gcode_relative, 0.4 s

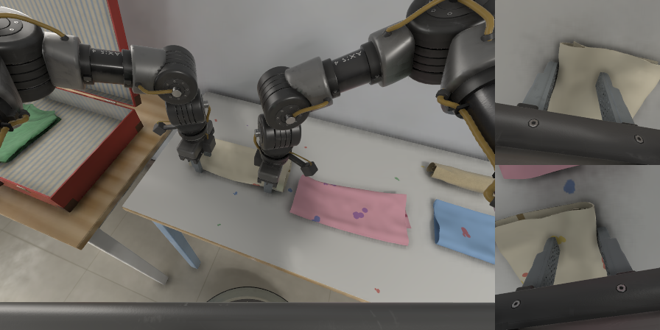R 458 -63 14, 5 -1 -100, -94 33 -6, 46. L 523 127 14, 5 -2 -100, 94 -32 5, 48. Base. Head 0 55. Camera 122 0 566, 57 0 -82, 0 -100 0

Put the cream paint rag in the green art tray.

T1 G91 G1 X5.1 Y-2.3 Z-0.2 A-0.5 B-0.7 C0.0 S36.3
T2 G91 G1 X4.9 Y-2.0 Z0.2 A-0.6 B-0.6 C-0.1 S37.8
